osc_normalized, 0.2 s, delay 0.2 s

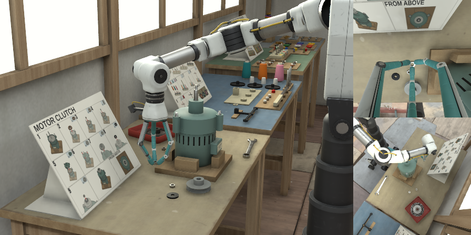R 568 -21 77, 0 0 -100, -57 -82 0, 12, tips 0 -12 199, 11 6 199, -11 7 199. Base. Camera 59 1417 696, 28 -91 -29, -96 -29 1

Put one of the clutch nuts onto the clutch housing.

[-0.002, -0.008, 0.095, 0.002, 0.003, 0.188, 1.00, 0.000, 0.000, 0.000, 0.000, 0.000, 0.000, 0.000, 0.000, 0.000, 0.000, 0.000, 0.000]
